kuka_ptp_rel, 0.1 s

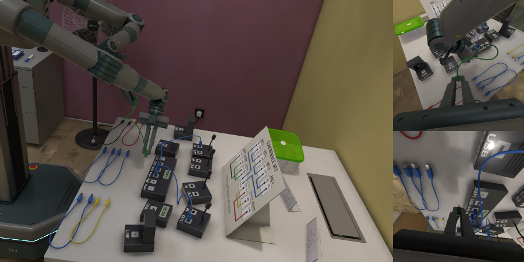R joints 72 11 -114 62 -111 91 -23, 644 -232 89, -7 -60 -80, 99 -11 0, 11. L joints 68 21 -100 123 26 -78 79, 539 -47 230, 53 -31 -79, -50 -87 0, 15. Torso joints 821. Base. Camera 755 -1450 949, 6 86 -51, 99 2 15

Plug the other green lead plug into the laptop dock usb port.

R: PTP_REL {A1 -0.10, A2 -0.36, A3 0.03, A4 -1.20, A5 0.03, A6 -0.25, A7 -0.79}
R: GRIP(0.0)
L: GRIP(0.0)
